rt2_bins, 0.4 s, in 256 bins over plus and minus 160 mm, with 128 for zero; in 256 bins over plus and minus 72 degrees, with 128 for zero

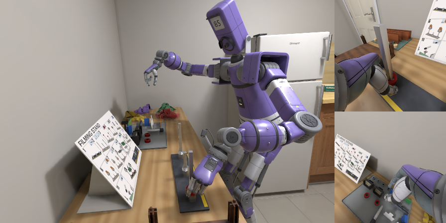R 527 -289 1163, 0 26 -97, 100 0 0, 11, tips 15 28 124, 15 65 125, 6 43 74, -10 41 65. L 535 412 854, 30 -31 -90, -71 -71 0, 28, tips 15 -17 125, 15 -76 125, 7 -43 73, -10 -41 65. Base. Camera 737 929 1283, -24 -94 -25, -96 26 -6

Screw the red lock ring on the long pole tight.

0 128 128 128 128 128 128 225 128 128 128 128 128 128 128 128 128 128 128 128 128 128 128 128 128 208 195 128 123 128 128 131 128 128 128 128 128 128 129 128 128 128
